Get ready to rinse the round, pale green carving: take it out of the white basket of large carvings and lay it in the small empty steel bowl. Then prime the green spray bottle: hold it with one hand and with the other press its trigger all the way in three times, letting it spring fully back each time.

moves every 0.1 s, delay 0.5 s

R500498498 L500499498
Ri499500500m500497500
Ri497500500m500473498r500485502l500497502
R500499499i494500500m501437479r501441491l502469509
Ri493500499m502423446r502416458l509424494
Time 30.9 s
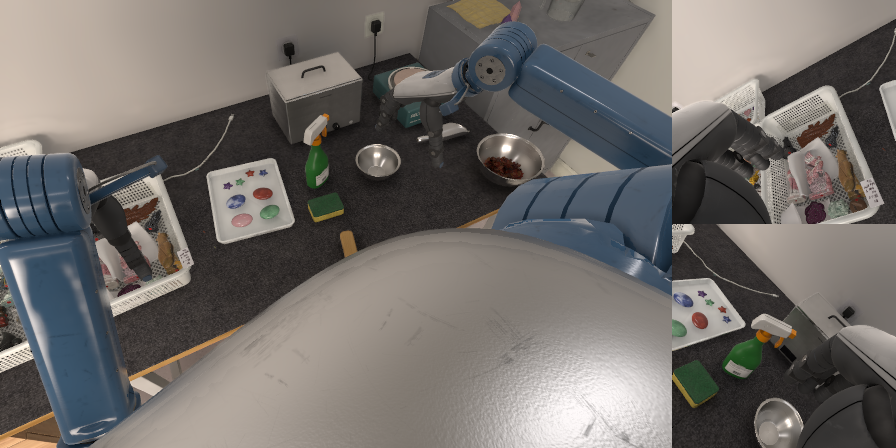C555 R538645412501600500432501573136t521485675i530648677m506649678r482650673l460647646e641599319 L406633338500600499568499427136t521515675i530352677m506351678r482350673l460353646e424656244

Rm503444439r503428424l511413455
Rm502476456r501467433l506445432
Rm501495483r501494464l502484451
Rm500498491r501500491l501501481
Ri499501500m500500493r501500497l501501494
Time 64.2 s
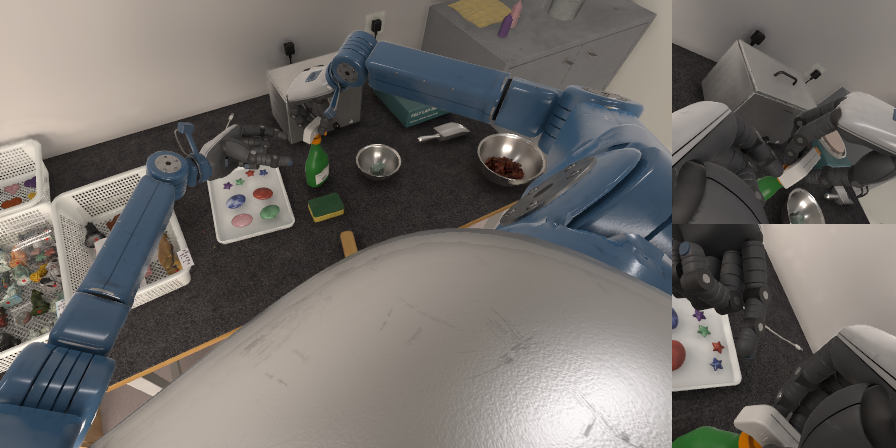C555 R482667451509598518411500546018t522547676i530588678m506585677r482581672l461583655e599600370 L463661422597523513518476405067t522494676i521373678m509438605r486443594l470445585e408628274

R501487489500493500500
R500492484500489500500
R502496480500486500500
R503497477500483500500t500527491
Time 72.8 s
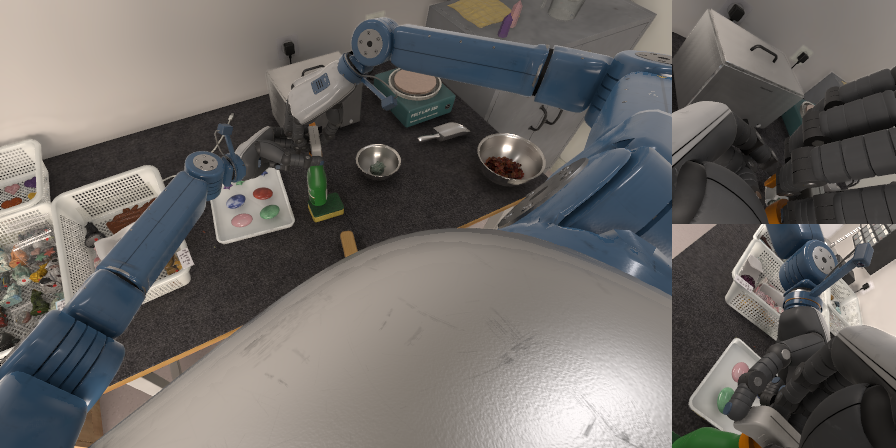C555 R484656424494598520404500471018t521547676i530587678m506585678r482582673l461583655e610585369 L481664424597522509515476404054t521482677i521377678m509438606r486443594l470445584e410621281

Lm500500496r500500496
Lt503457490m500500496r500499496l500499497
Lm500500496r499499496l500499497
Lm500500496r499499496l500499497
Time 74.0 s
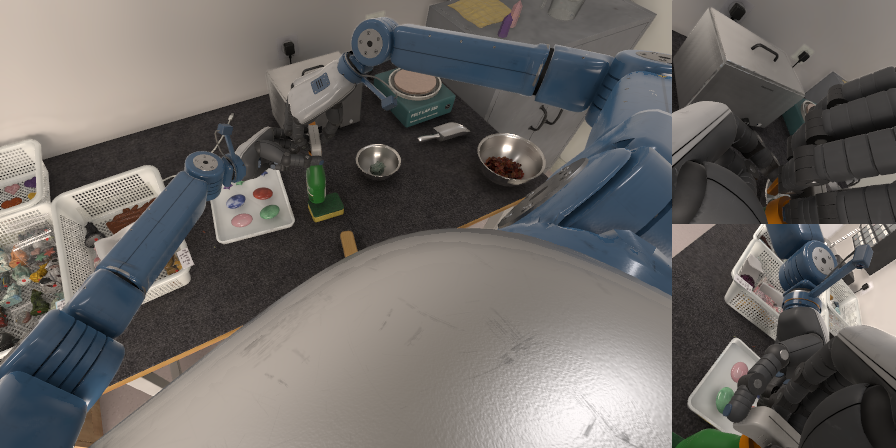C555 R484656424493598520404500471018t522546676i530587678m506585678r482581672l461583655e610584369 L481665424597522509515475404051t521483677i521383678m509438594r486443584l470443575e410621281

Lt500507499i501495499m500500507r500502504l500502504
Li500494499m500500507r500502504l501502504
Lt500503500i500495500m500500505r499500503l501501503
Lt500499500i500499500m500500503r500500503l500500503
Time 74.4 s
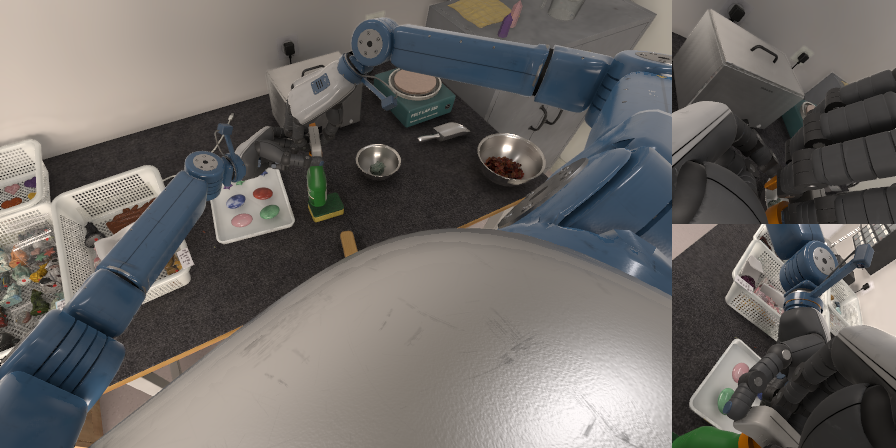C555 R484656424494598519404500471018t522546676i530587678m506585678r482582672l461583655e610585369 L481665424597522510515476404055t521485677i521380678m509438595r486443585l470443576e410621281

L497497498i500502501m500500502
L492496497t500499500i500503500r500500502l500500502
L484494496r499499502l500499502e491490503
L476492495e483485504
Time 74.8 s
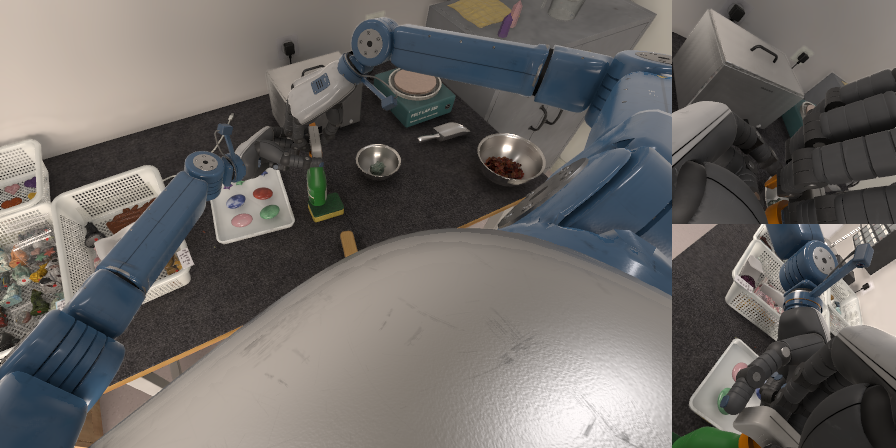C555 R484656424494598520404500471018t522546676i530587678m506585678r482582672l461583655e610585369 L481664424597522510515476404064t521492676i522375677m509438603r487445589l470445580e410621281

R500497499501501500500 L470489491e474482500
R500498502500503500500 L467487484e466485493
R500499506500506500500 L470484478e464489486
R499500509500509500500 L476485475e469496482
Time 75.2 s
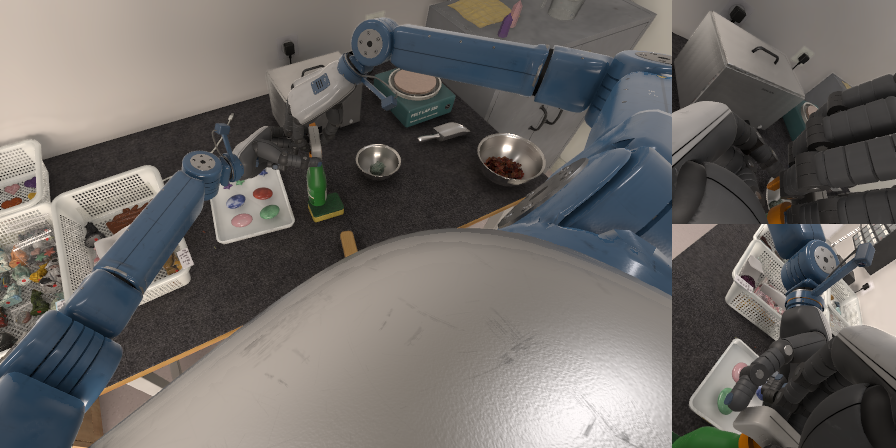C555 R484656424494598520404500471018t522546676i530587678m506585678r482582672l461583655e610585369 L479664424597522510515476404062t522490676i522376678m509438605r486444592l470445583e409621281

R499500513500512500500 L485487476e479501483
R499501517499515500500 L491490481
R499501521499517500500 L495493488
R499503522500518500500
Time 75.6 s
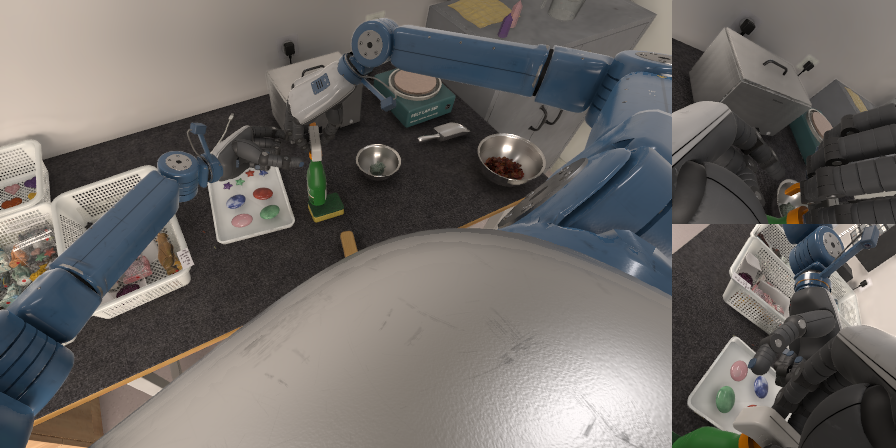C555 R484656425494598520404499474018t522546676i530587678m506585678r482582672l461583655e610584369 L468660420597523510516476404062t522490676i522377678m509438605r486443594l469444585e397616278

R498503522500519501500
R498503521500519501500 L500498498
R498502521500519501500
R498502520500518500500
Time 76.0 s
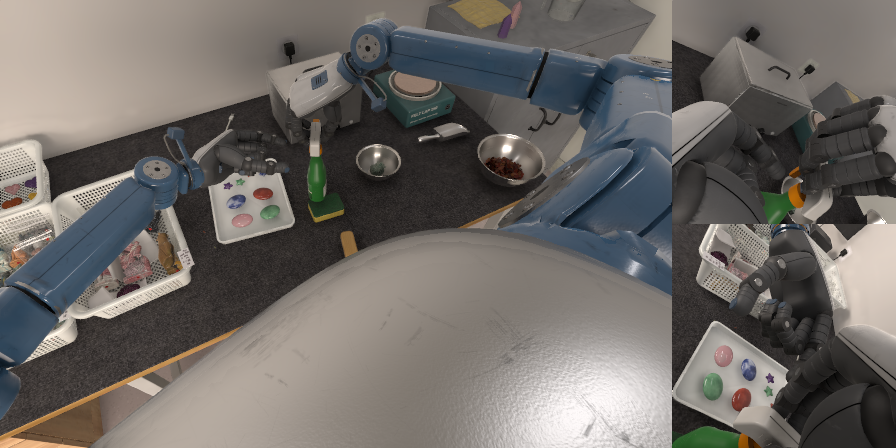C555 R484658431498598519400499491018t522546676i530587678m506585678r482582672l461583655e609586370 L462657412597523511516476404062t522490676i522377678m509438605r486443594l469444585e384615271

R498502519500517500500
R498501518500515500500
R499501514501512500500
R499502509501509500500
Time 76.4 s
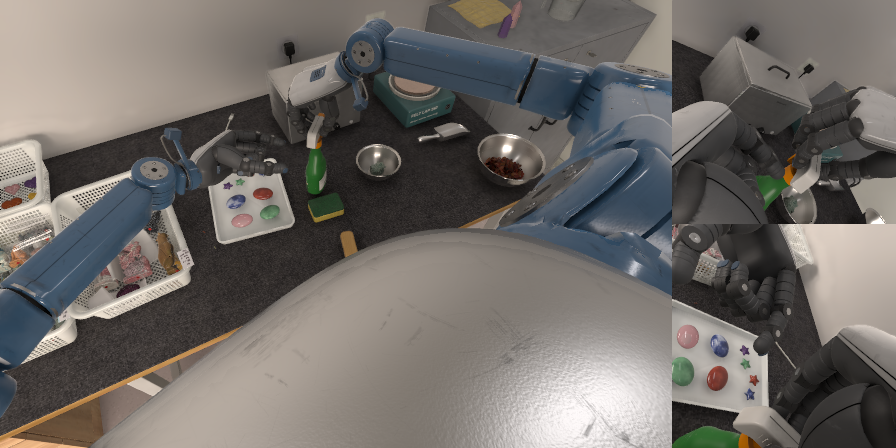C555 R483661441502599517402499517018t522546677i530587678m506585678r482581672l461583655e606590370 L461656411597522510515476404062t522490676i522377678m509438605r486443594l469444585e383615269

R500505505501506500500
R500507502
R500509500501501500500
R500509498
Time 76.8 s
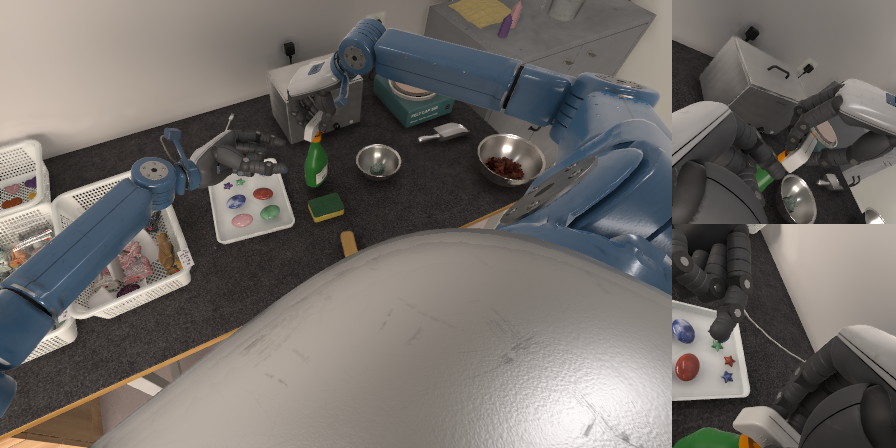C555 R483663449506599514408500539018t522546677i530587678m506585678r482581672l461583655e602595371 L461656411597522510515476404062t522490676i522377678m509438605r486443594l469444585e383615269

R500508498t501514496i499491497m500497499r500498499
Rt499500500i500499500m500499500r500499500
R500498498500500500500t500499500i500501500m500501500r500501500l500501500
hold
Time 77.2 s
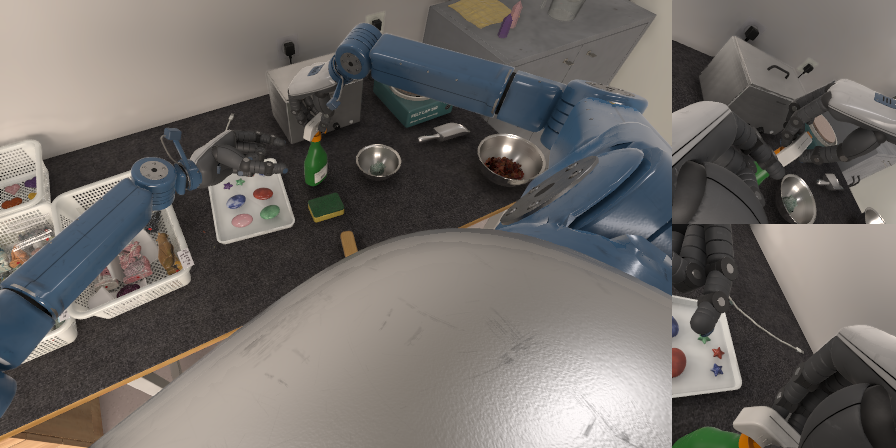C555 R483666451507599514411499546018t522546677i530587678m506585678r482581672l461583655e599598371 L461656411597522510515476404062t522490676i522377678m509438605r486443594l469444585e383615269

Rt500500499i500501500m500502500r500502500l500502500
Ri500501500r500502500l500502500
Rt500496500i500505500m500505500r500505500l500506500
Rt499492500i500508499m500508500r500512500l500511500
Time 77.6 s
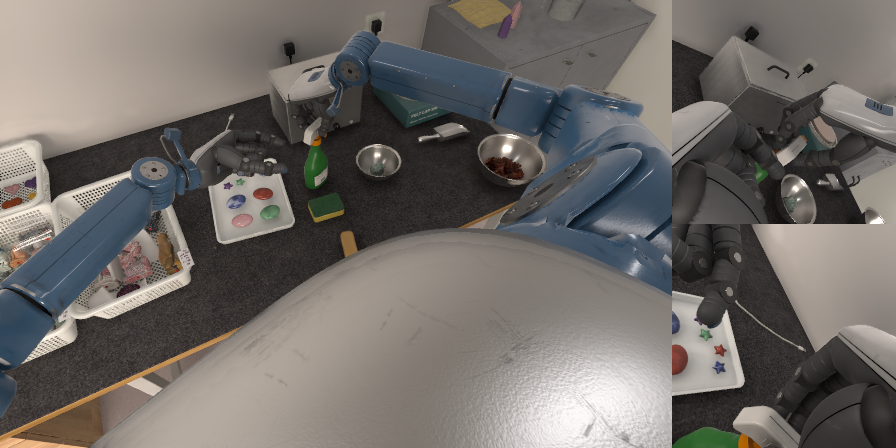C555 R483669452507599515411499546020t522545677i530588679m506585678r482582672l461583655e599600371 L461656411597522510515476404062t522490676i522377678m509438605r486443594l469444585e383615270

Rt499492500i500509499m500509500r500513500l500514500
Ri500505500
Ri500501500
Rl500502500
hold
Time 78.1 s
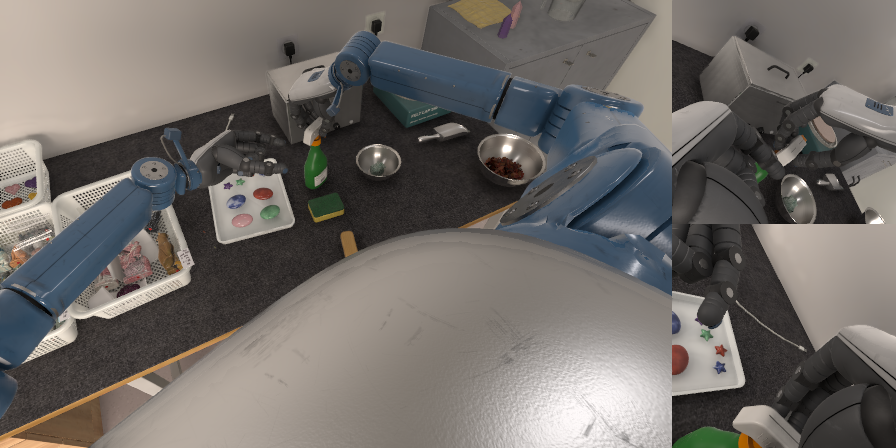C555 R483669452507599514411499546024t522543676i530590679m506588678r482585672l461586655e599600371 L461656411597522510515476404062t522490676i522377678m509438605r486443594l469444585e384615270

hold
hold
R500492499
R500485498
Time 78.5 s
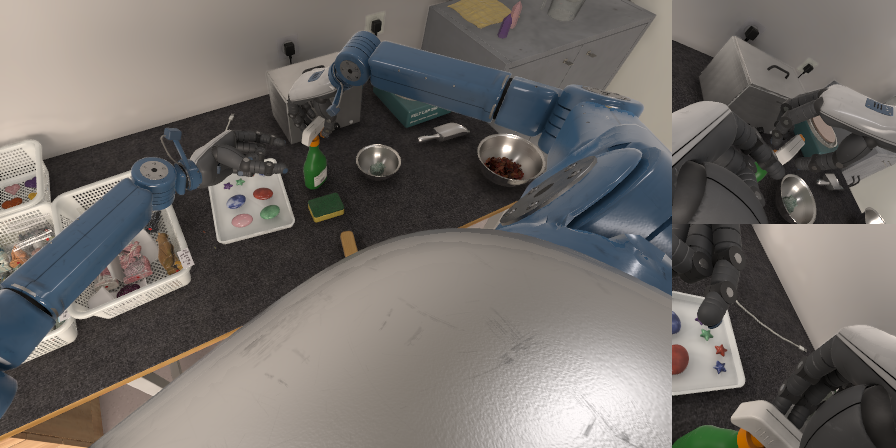C555 R483669451507599514411499546041t521535676i530598678m506597678r482598672l461601655e599600371 L461656411597522510515476404062t522490676i522377678m509438605r486443594l469444585e384615270

R501477498
R502473497
R506468497
R511465495
R514465495
R514467495
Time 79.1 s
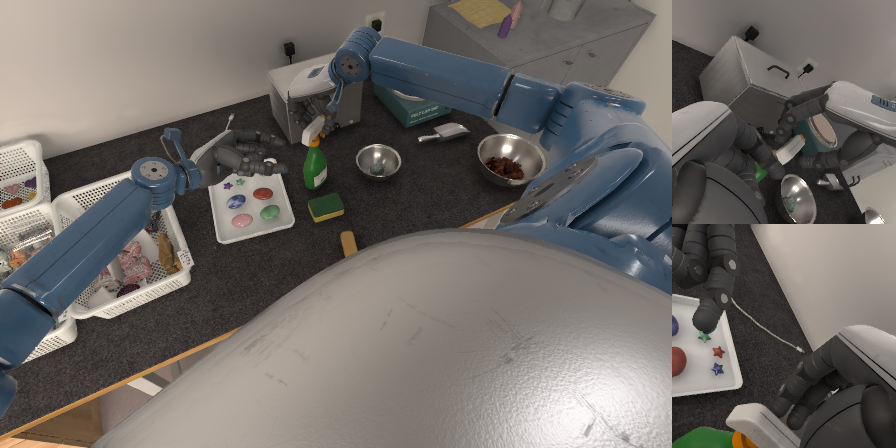C555 R483666451507599514411499546041t521535676i530598678m506597678r482598672l461601655e599599371 L461656411597522510515476404062t522490676i522377678m509438605r486443594l469444585e384615270

R511474495
R508481496
R504490497
hold
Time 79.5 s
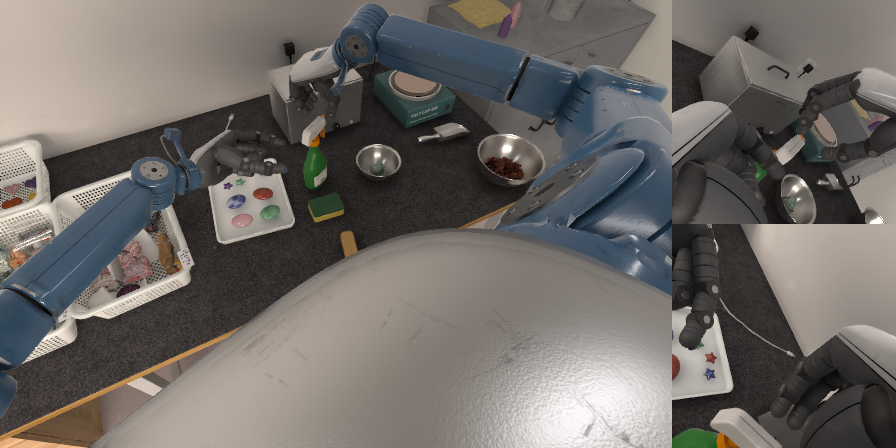C555 R486654451507599515411499546041t521535676i530598678m506597678r482598672l461601655e603592372 L461656411597522510515476404062t522490676i522377678m509438605r486443594l469444585e384615270

hold
hold
hold
hold
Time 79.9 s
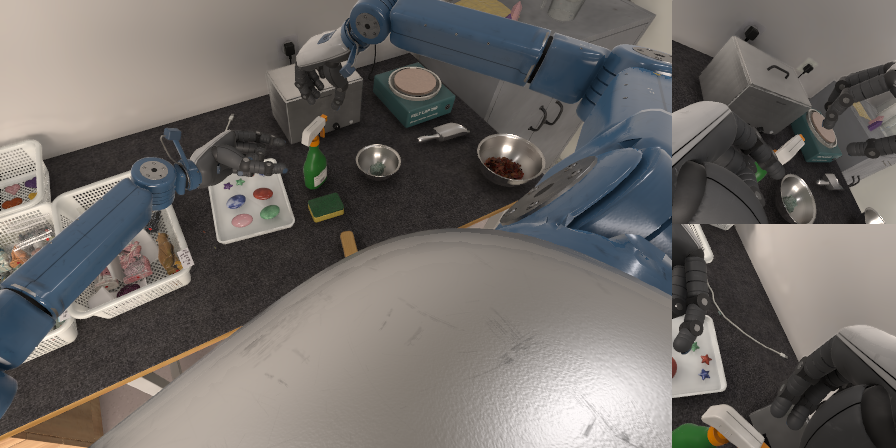C555 R489645450506599515411499546041t521535676i530598678m506597678r482598672l461601655e607584372 L461656411597522510515476404062t522490676i522377678m509438605r486443594l469444585e383615270

hold
hold
hold
hold
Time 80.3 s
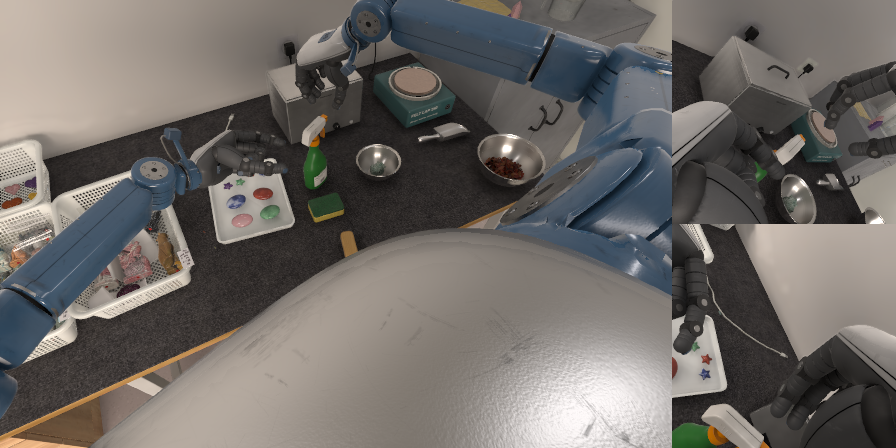C555 R490645449507599514411499546041t521535676i530598678m506597678r482598672l461601655e608584371 L461656411597522510515476404062t522490676i522377678m509438605r486443594l469444585e383615270

hold
hold
hold
hold
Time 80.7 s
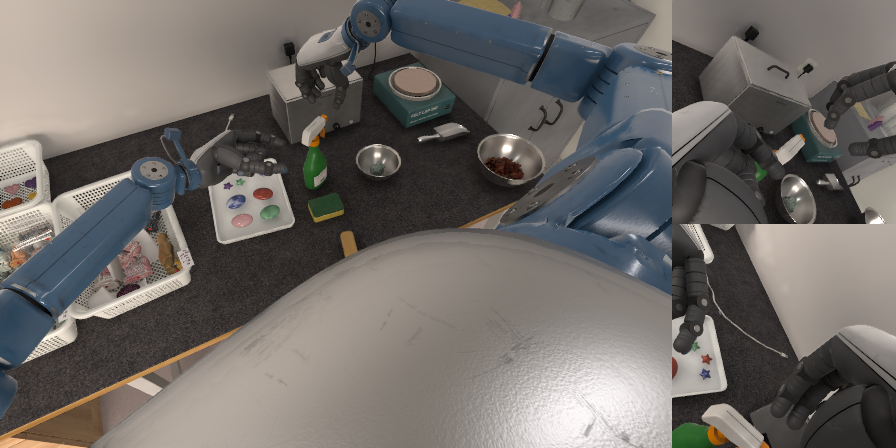C555 R490645449507599514411499546041t521535676i530598678m506597678r482598672l461601655e608584372 L461656411597522510515476404062t522490676i522377678m509438605r486443594l469444585e383615270

hold
hold
hold
hold
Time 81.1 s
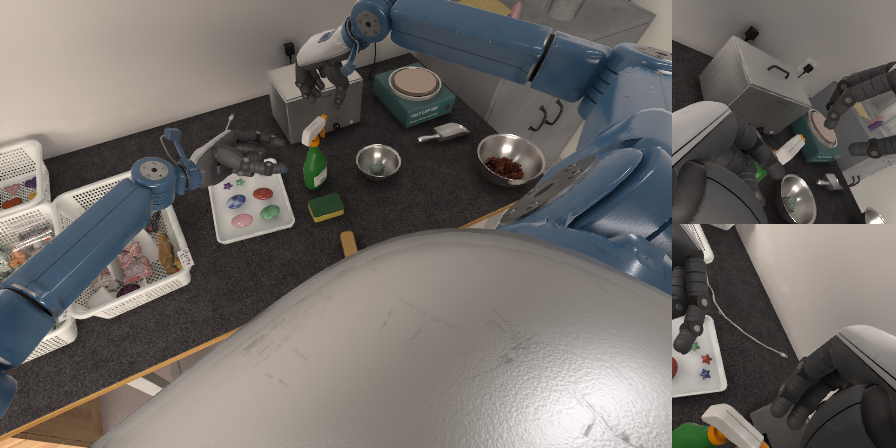C555 R490645449507599514411499546041t521535676i530598678m506597678r482598672l461601655e608584372 L461656411597522510515476404062t522490676i522377678m509438605r486443594l469444585e383615270

done
